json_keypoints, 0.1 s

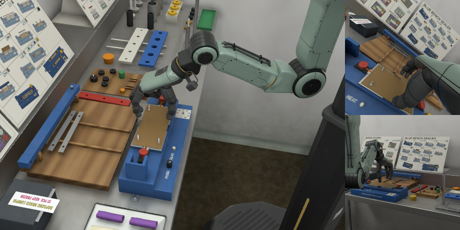R 315 374 117, 0 1 -100, 76 64 1, 73, tips 19 10 149, 31 102 150, 8 102 150, -14 48 80. Base. Camera -379 912 855, 57 -50 -65, -63 -77 4
{"arm": {"points": [314.9, 372.4, 236.7, 279.9, 343.7, 116.3, 351.1, 403.6, 117.2], "thumb": [19.3, 9.9, 148.8], "index": [30.8, 102.0, 150.1], "middle": [8.4, 102.1, 150.0], "ring": [-13.7, 48.2, 80.0]}, "base": [0.0, 0.0, 0.000]}

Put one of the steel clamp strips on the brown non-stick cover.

{"arm": {"points": [318.5, 380.3, 236.7, 285.0, 352.7, 116.2, 353.2, 410.2, 117.1], "thumb": [19.3, 12.9, 148.8], "index": [30.8, 99.0, 150.1], "middle": [8.4, 98.1, 150.0], "ring": [-13.7, 48.4, 79.5]}, "base": [-0.2, 0.0, 0.000]}
